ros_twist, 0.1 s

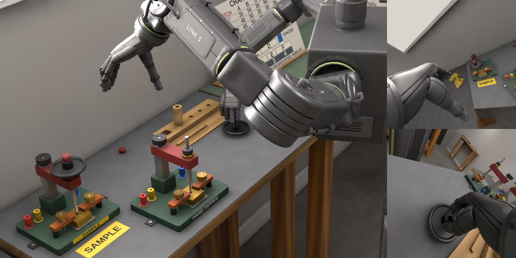R 389 -332 28, 0 0 -100, -13 99 0, 19, tips 13 23 104, 20 54 105, 5 54 105, -8 33 51, -17 33 47. L 441 309 472, 0 0 -100, -100 0 0, 81, tips 13 10 103, 18 -89 104, 3 -90 105, -11 -90 102, -24 -88 86. Base. Camera 3 1350 1010, 26 -83 -50, -96 -26 -7

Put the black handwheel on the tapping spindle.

right_twist: {linear: {x: 0.020, y: 0.177, z: 0.126}, angular: {x: 0.00, y: 0.00, z: 0.00}}
right_gripper: {position: 0.004}
right_thumb: {thumb_x: 0.000, thumb_y: 0.000, thumb_z: 0.000}
right_index: {index_x: 0.000, index_y: 0.000, index_z: 0.000}
right_middle: {middle_x: 0.000, middle_y: 0.000, middle_z: 0.000}
right_ring: {ring_x: 0.001, ring_y: -0.001, ring_z: -0.013}
right_little: {little_x: -0.003, little_y: 0.000, little_z: -0.011}
left_twist: {linear: {x: 0.000, y: 0.000, z: 0.000}, angular: {x: 0.00, y: 0.00, z: 0.00}}
left_gripper: {position: 0.081}
left_thumb: {thumb_x: 0.000, thumb_y: 0.000, thumb_z: 0.000}
left_index: {index_x: 0.000, index_y: 0.000, index_z: 0.000}
left_middle: {middle_x: 0.000, middle_y: 0.000, middle_z: 0.000}
left_ring: {ring_x: 0.000, ring_y: 0.000, ring_z: 0.000}
left_little: {little_x: 0.000, little_y: 0.000, little_z: 0.000}
cmd_vel: {linear: {x: 0.000, y: 0.000}, angular: {z: 0.00}}
